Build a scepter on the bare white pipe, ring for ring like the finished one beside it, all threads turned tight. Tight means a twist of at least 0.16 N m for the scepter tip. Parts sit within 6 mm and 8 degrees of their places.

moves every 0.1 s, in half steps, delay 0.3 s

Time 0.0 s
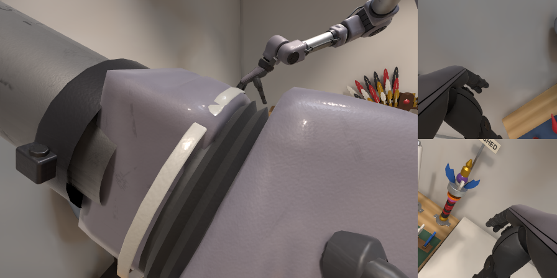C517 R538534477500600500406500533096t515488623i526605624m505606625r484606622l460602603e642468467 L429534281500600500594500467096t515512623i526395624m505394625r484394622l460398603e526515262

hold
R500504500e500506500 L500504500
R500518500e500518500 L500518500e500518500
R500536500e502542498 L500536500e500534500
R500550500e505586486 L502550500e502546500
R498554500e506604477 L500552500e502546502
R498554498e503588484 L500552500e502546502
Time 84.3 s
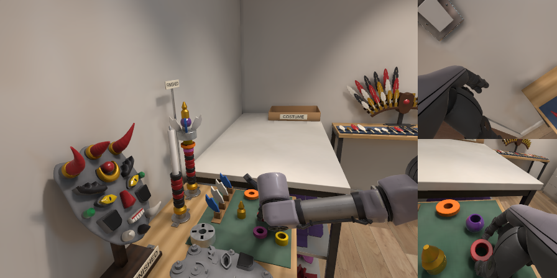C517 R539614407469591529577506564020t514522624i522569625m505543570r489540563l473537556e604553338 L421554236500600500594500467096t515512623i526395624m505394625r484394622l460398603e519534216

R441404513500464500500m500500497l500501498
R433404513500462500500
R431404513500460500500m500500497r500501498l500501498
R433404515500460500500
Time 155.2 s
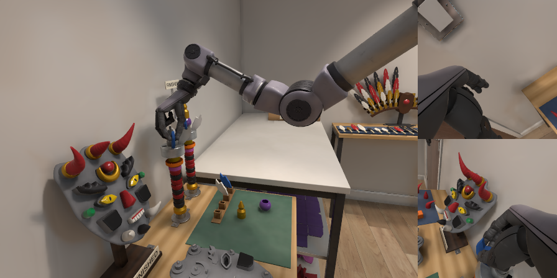C517 R471545406504598479406497465007t515537625i521558625m505558625r488543556l472540550e555523385 L421554236500600500594500467096t515512623i526395624m505394625r484394622l460398603e519534216

R500474502498506500500t500492500i501507500m500507500r500498506l501498505
R504448506500514500500r500497507l501497506
R515422517500526500500i500502500r500498506l500498505
R527410532500538498500r500499504l500500504
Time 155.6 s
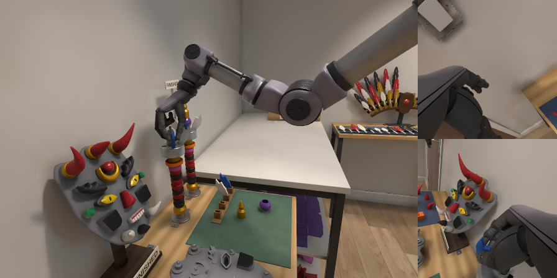C517 R471545406504597478406496466016t515532625i522563625m505562625r488542557l472540552e555522386 L421554236500600500594500467096t515512623i526395624m505394625r484394622l460398603e519534216

R542408551502548498500r500500503
R551422562502552498500l500500502
R560430572502556498500
R560440572502556498500
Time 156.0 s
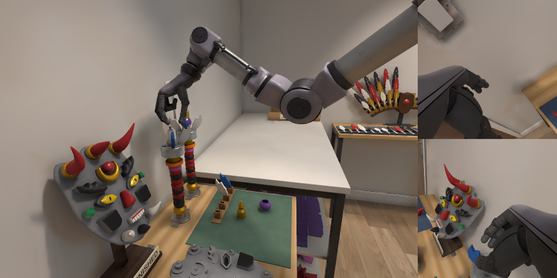C517 R473531410501598478402497482023t515528625i522566625m505566625r489540564l473537558e557522389 L421553236500600500594500467096t515512623i526395624m505394625r484394622l460398603e519534216

R562452569502558500500
R559474564502558498500
R556500552500558498500
R551522540500558498500
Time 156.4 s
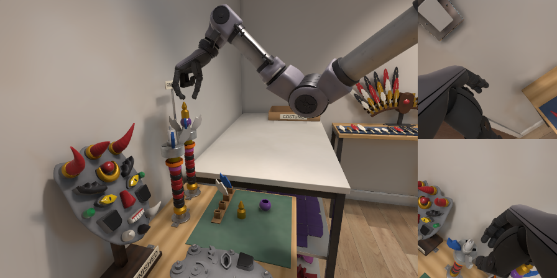C517 R486515425493598481403498525023t515528625i522566625m505566625r489540566l473537560e569520401 L421553236500600500594500467096t515512623i526395624m505394625r484394622l460398603e519534216

R548552528502560498500
R542574519502558496500
R537596509502558496500
R535608505500556496500
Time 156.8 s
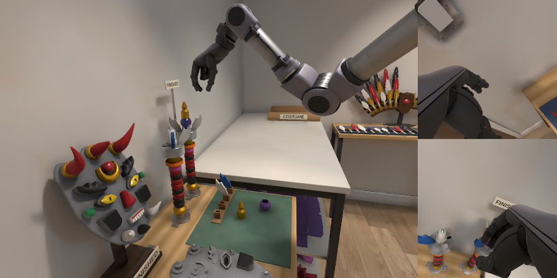C517 R497516436487598486422498562023t515528625i522566625m505566625r489540566l473537560e580524402 L421554236500600500594500467096t515512623i526395624m505394625r484394622l460398603e519534216

R528616502500554498500
R522616500502550498500
R514616499502548496500
R508618501500546496500
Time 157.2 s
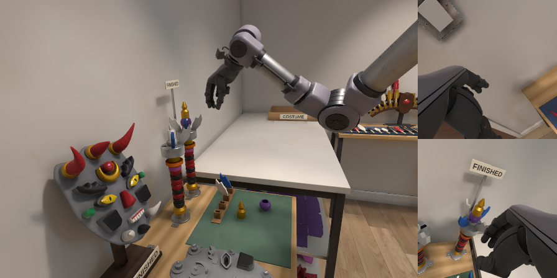C517 R504532438484598492449499586023t515528625i522566625m505566625r489540566l473537560e585533395 L421553236500600500594500467096t515512623i526395624m505394625r484394622l460398603e519534216

R502618502500542498500
R500620502500542498500
R498620500500540498500
R494614502500538498500
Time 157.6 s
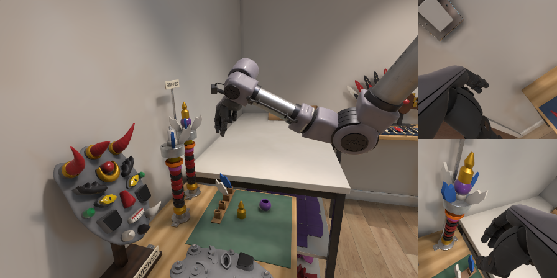C517 R507558439484599498485500599023t515528625i522566625m505566625r489540566l473537560e585543378 L421553236500600500594500467096t515512623i526395624m505394625r484394622l460398603e519534216

R494614502500538498500
R494608502500536498500
R494588502500530500500
R496564502500522500500
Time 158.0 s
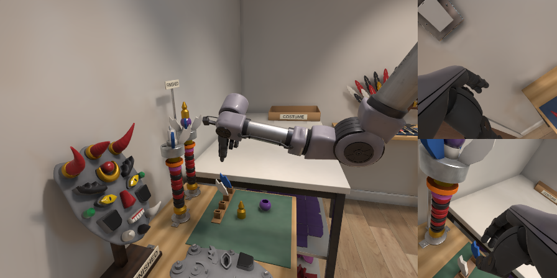C517 R507580439485599501509500600023t515528625i522566625m505566625r489540566l473537560e581545371 L421554236500600500594500467096t515512623i526395624m505394625r484394622l460398603e519534216

R498532502502512500500
hold
R500502498500500500500
hold
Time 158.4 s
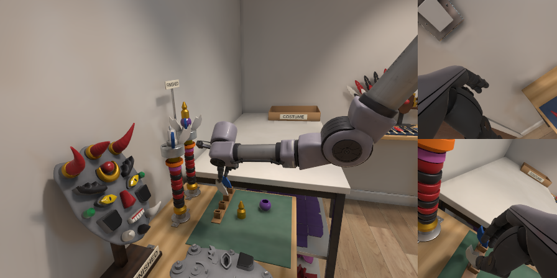C517 R506599440487599504532500595023t515528625i522566625m505566625r489540566l473537560e572542369 L421553236500600500594500467096t515512623i526395624m505394625r484394622l460398603e519534216

R500502500t500502500i500498500m500499500
R492510503t500506500i500495500m500496500
R486518505i500495500
R486526505t500505500i499495500m500495500
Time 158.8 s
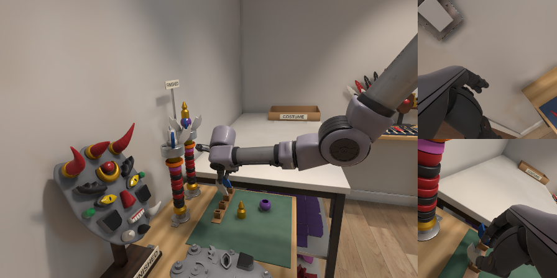C517 R506600440487599504532500595023t515528625i522566625m505566625r489540566l473537560e572542368 L421554236500600500594500467096t515512623i526395624m505394625r484394622l460398603e519534216

R492528503t500505500i499494500m500495500
R496522502t500505500i499494500m500495500
R498514500t500505500i499494500m500495500
Rt500500499i500499499m500495500
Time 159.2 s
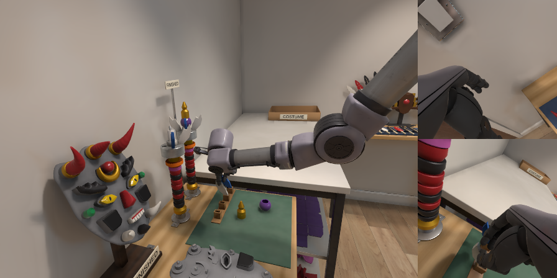C517 R504603441487599504532500595013t515534625i522561625m505562625r489540566l473537560e569540369 L421553236500600500594500467096t515512623i526395624m505394625r484394622l460398603e519534216

Rt500503499i500497499m500499500
Rt501510497i500495498m500498498r500500499l500500499
Rt502517495i499492498m500496497r500500497l500500497
Rt502519493i499490496m500493496
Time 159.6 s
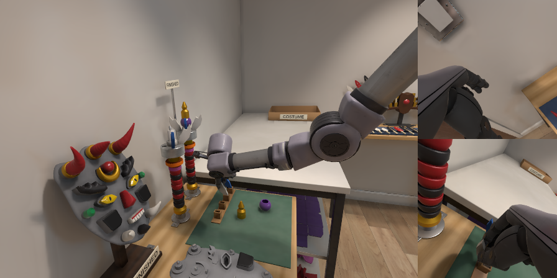C517 R503606441487599504532500595006t515535625i521556626m505556626r489540566l473537560e567540369 L421554236500600500594500467096t515512623i526395624m505394625r484394622l460398603e519534216

Ri499489496r500500497l500500497
Rr500500497l500500498
Rl500500498
Rr500500497l500500498
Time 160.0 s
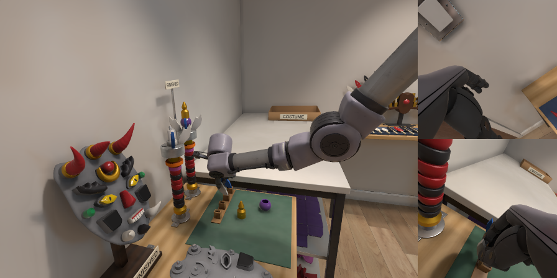C517 R503606441487599504532500595003t515538624i521556626m505556625r489540563l473537557e567540369 L421554236500600500594500467096t515512623i526395624m505394625r484394622l460398603e519534216

R500494500
R500486500r500501497l500501498
R500472502
R502462502
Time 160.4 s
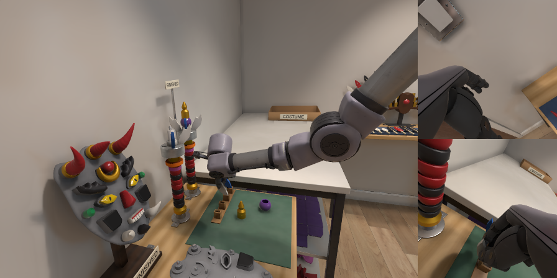C517 R503606441487599504532500595003t515538624i521556626m505556625r489540560l473537554e567540369 L421553236500600500594500467096t515512623i526395624m505394625r484394622l460398603e519534216

R512454497r500501499l500501498
R525448490
R537430485
R539410483500498500500r500501499l500501499
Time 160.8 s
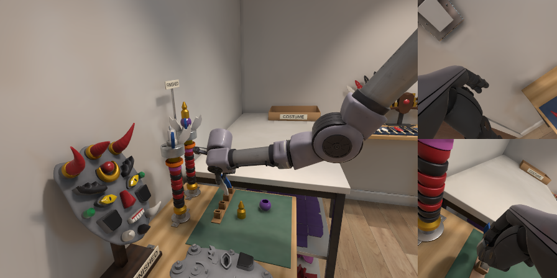C517 R504600441487599504532500595003t515538624i521556626m505556625r488541557l473538553e570541369 L421553236500600500594500467096t515512623i526395624m505394625r484394622l460398603e519534216

R525394486500494500500
R507388489500492500500
R484388495500488500500
R466390499500486500500
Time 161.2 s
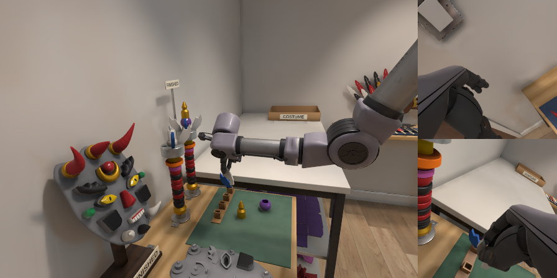C517 R511584438486599505531500595003t515538624i521556626m505556625r488542556l472540551e579545369 L421554236500600500594500467096t515512623i526395624m505394625r484394622l460398603e519534216

R450396500500484500500
R440400499502484500500
R431410491502484500500
R425414486500482502500
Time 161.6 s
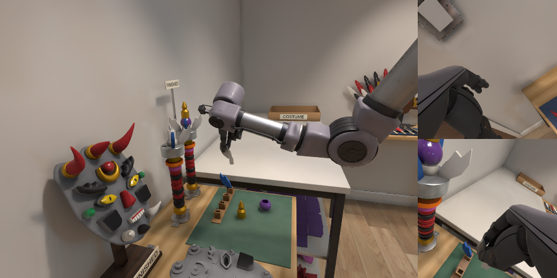C517 R507562437486599504523500597003t515538624i521556626m505556625r488543556l472540551e573541372 L421554236500600500594500467096t515512623i526395624m505394625r484394622l460398603e519534216

R418422478500482502500
R414430475502482502500
R409438467502482502500
R407442463502482502500
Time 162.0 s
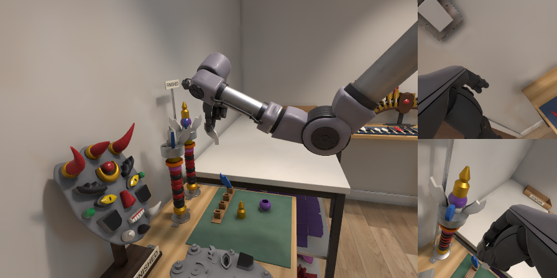C517 R492544435485599502511499599003t515538624i521556626m505556625r488543556l472540551e557533371 L421554236500600500594500467096t515512623i526395624m505394625r484394622l460398603e519534216

R409446461500482502500
R407450459500482502500
R406460453502478504500
R410480449502474504500
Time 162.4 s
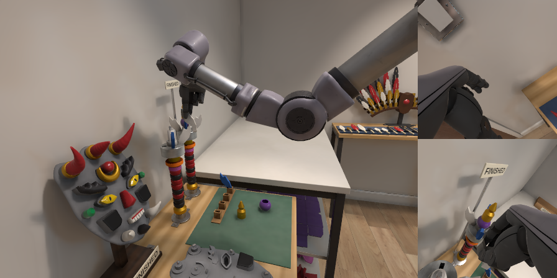C517 R474531428484599502499498600003t515538624i521556626m505556625r488543556l472540551e543522366 L421554236500600500594500467096t515512623i526395624m505394625r484394622l460398603e519534216

R440526453500472504500
R475564462500474504500
R502580474500480502500
R511562485500488502500
